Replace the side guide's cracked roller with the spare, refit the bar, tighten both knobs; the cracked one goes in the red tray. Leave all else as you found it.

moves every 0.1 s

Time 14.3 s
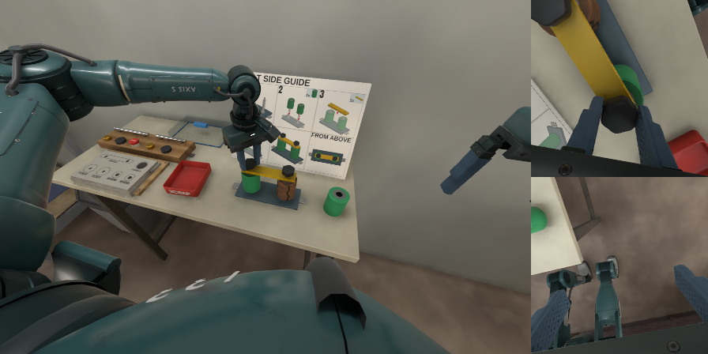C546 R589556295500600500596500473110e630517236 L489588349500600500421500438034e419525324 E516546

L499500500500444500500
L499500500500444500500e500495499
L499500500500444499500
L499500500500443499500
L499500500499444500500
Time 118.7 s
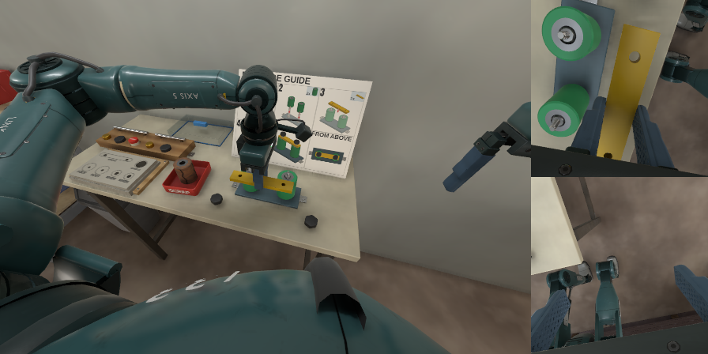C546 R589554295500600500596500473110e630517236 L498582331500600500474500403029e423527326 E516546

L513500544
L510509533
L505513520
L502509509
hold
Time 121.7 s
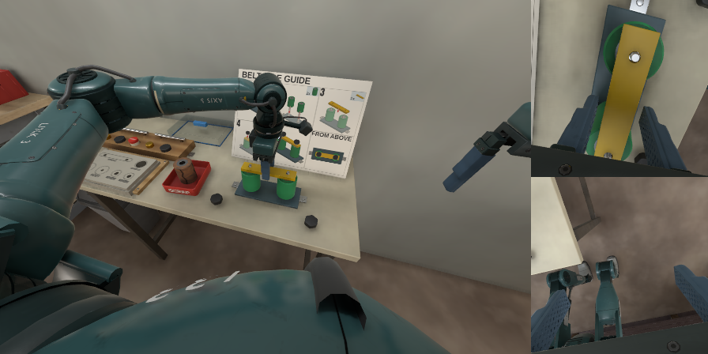C546 R589555295500600500596500473110e630517236 L502591346500600500474500403044e429532328 E516546

L500490500
L504483496
L513479486
L523481477500498500506
L530488471500494500500
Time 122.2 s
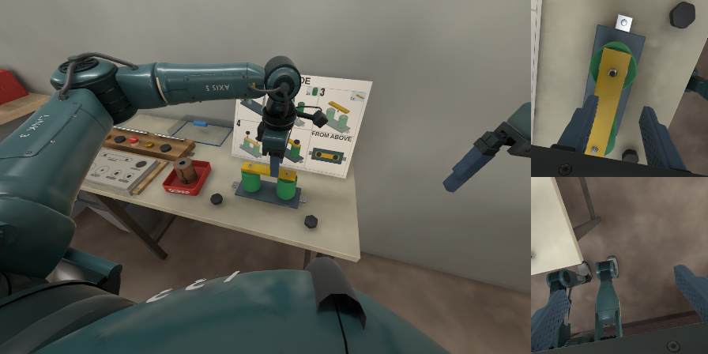C546 R589555295500600500596500473110e630517236 L509582339500600501476501403049e433528328 E516546

L533496467499489500510
L534501465499485500500
L533508467500482500500
L530517470500481500500
L525527474500481500504
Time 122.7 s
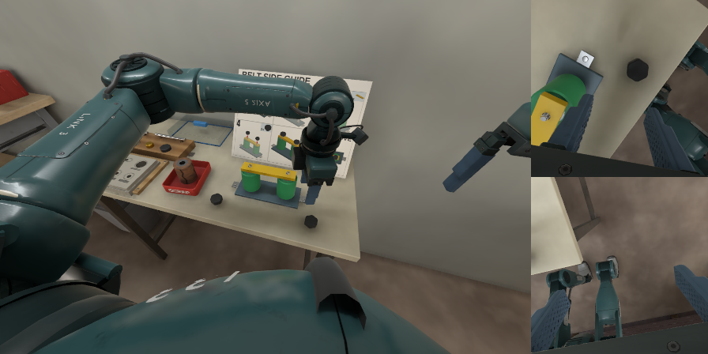C546 R589555295500600500596500473110e630517236 L526586321500600500507500400058e451528330 E516546

L518535482499481499500
L511536489499481499500
L505529495500481500500
L502519498500480500500
L501508500500477499500e500502500
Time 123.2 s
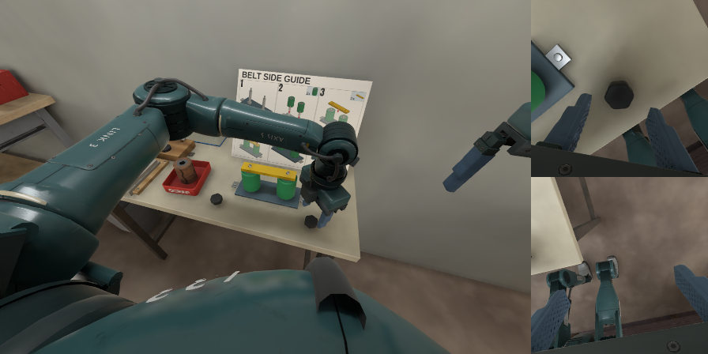C546 R589555295500600500596500473110e630517236 L531601317500600500543500410058e458536329 E516546

L500502501500469500500e500498501
L499500500500458500500
L500500500500453500500
L500500500500460500500
L500500500500473500500
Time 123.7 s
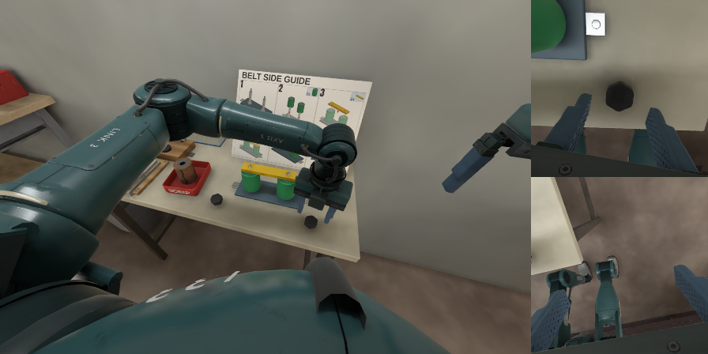C546 R589555295500600500596500473110e630517236 L530602317500600500592500460058e458537329 E516546

L500500500500487500500
hold
hold
L500506500500500500495
L500513500500500500487
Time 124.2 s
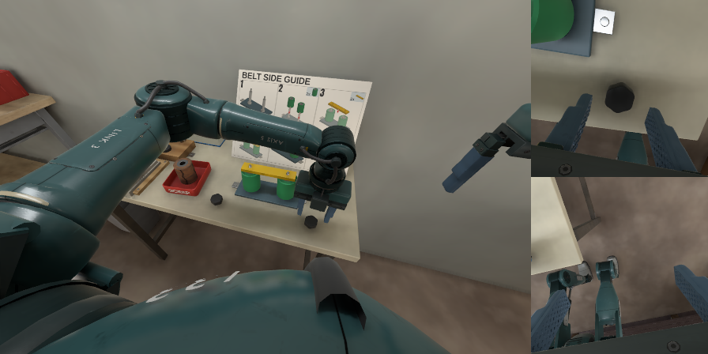C546 R589555295500600500596500473110e630517236 L530603317500600500594500467052e458537329 E516546

L500519499
L500520499
L500517500
L500512501
L500506500
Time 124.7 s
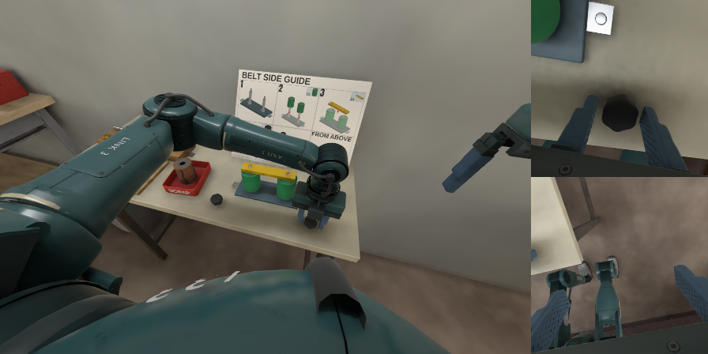C546 R589555295500600500596500473110e630517236 L530612317500600500594500467045e458542329 E516546

L500502499
hold
L500500500500500500460
L500500500500500500460
L500500500500500500460
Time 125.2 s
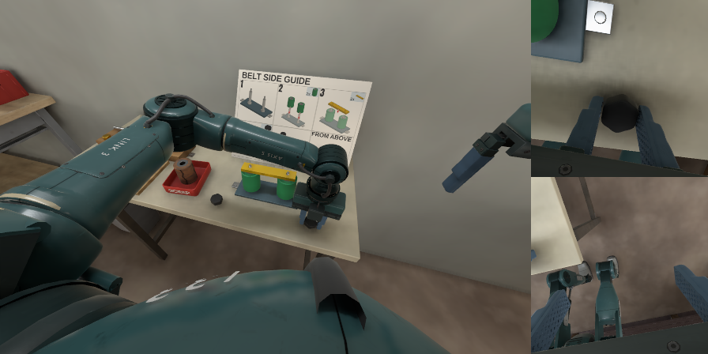C546 R589555295500600500596500473110e630517236 L530612317500600500594500467035e458542329 E516546

hold
hold
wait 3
L500489500
L500477501500499500500
L499463502500495500500
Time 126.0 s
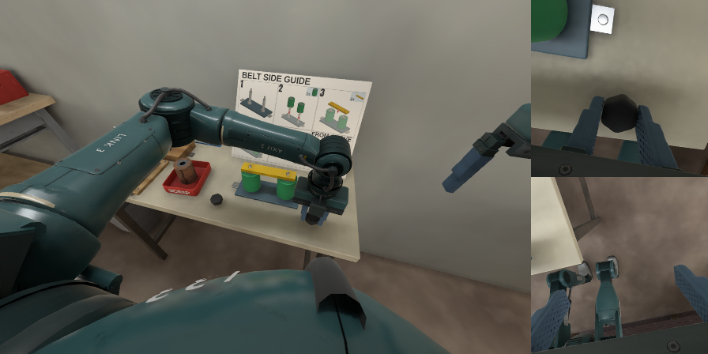C546 R589555295500600500596500473110e630517236 L530607317500600500594500467034e458540329 E516546

L497453505500490500500
L494449509499486500500e492471500
L490451515499483500500
L484461526500482500500
L479474535500481500500
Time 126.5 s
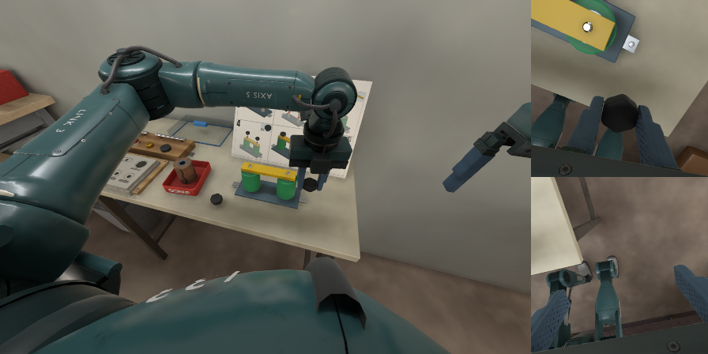C546 R589555295500600500596500473110e630517236 L525581326500600500600500497034e451526329 E516546

L475489542500481500500
L475501542500481501500
L481510530500481501500
L490514517500480500500
L496510507500475500500
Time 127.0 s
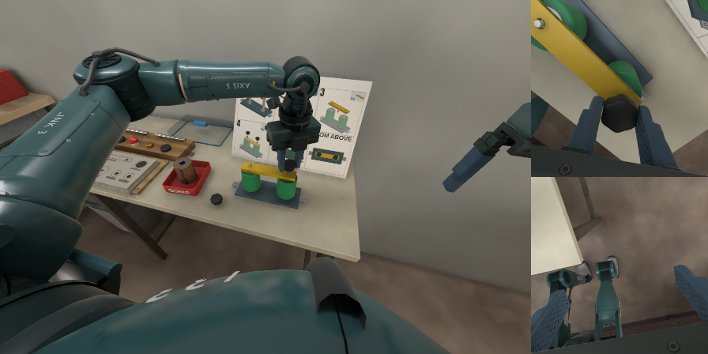C546 R589555295500600500596500473110e630517236 L515583342500600499594500535034e442527329 E516546

L499504502500467500500
L500500500500457500500
L500500500500451500500
L500500500500454500500
L500500499500463500500
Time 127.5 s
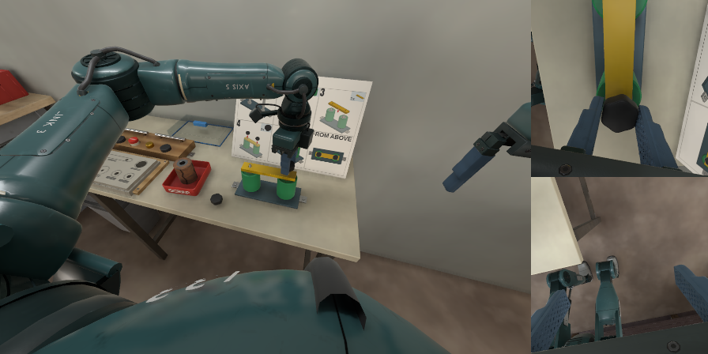C546 R589555295500600500596500473110e630517236 L515584342500600500541500591034e441527329 E516546

L501500499500479500500
L501500500500493500500
hold
hold
L500503500500500500500
L500505499
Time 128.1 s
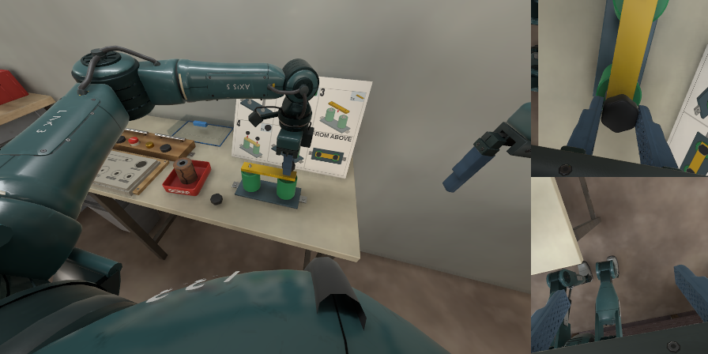C546 R589555295500600500596500473110e630517236 L515584342500600500529500596034e442527329 E516546

L500506499
L500505500
hold
L499502500500502500500
L499502500500512500500
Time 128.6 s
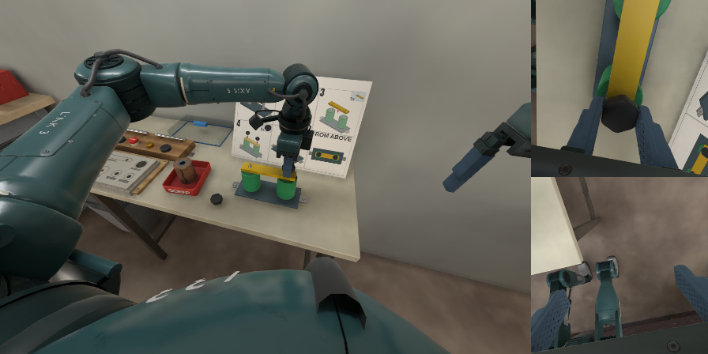C546 R589555295500600500596500473110e630517236 L515586342500600500530500595034e442527329 E516546

L499502500500526500500
L499502500500540500500
L499502500500550500500e500500500
L499502500500555500500
L499502500501556500500
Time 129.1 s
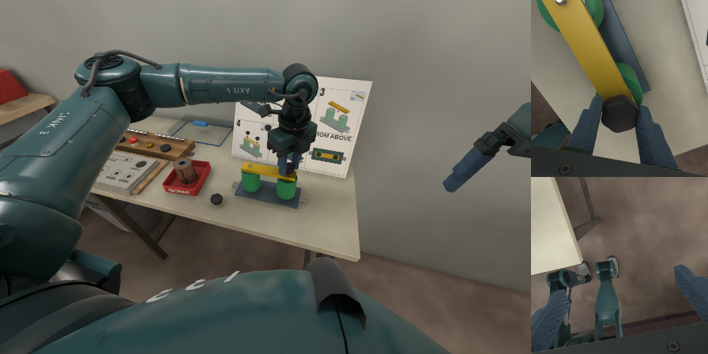C546 R589555295500600500596500473110e630517236 L515586342500600500587500549034e442528329 E516546

L499502500501556500500
L499502500501557500500
L499502500500557500500
L499502500500556500500
L499502500501556500500
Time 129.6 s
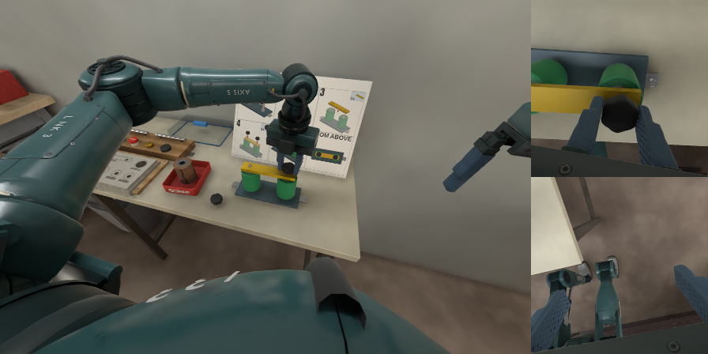C546 R589555295500600500596500473110e630517236 L515586342500600500586500449034e442530330 E516546

L499502500501556500500
L499502500500556500500
L499502500500556501500
L499502500501556501500e501499500
L499502500501557500500
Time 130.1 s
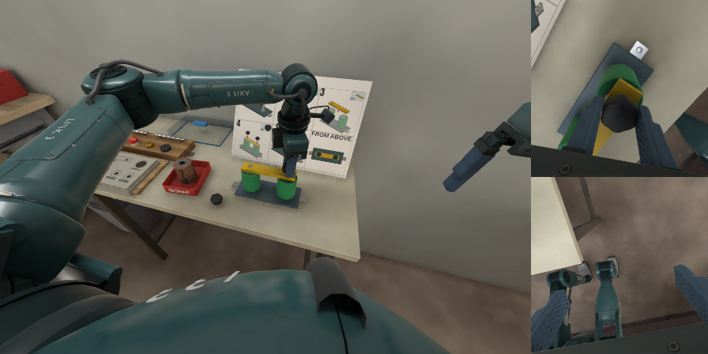C546 R589554295500600500596500473110e630517236 L515586342500600499500499400034e441531330 E516546

L499502500501557500500
L499502500501556500500
L499502500502556500500
L499502500502556500500
L500502500501556500500
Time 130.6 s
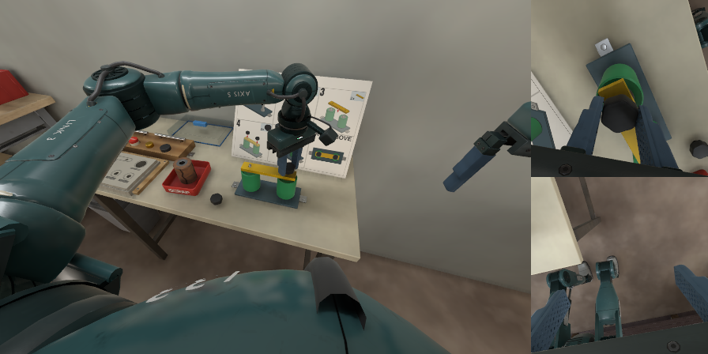C546 R589554295500600500596500473110e630517236 L515586342500600500413500450034e442532330 E516546

L500501500501556500500
L499500500501557500500
L499500500500556500500
L499499500500556500500e500498500
L499499500500554500500
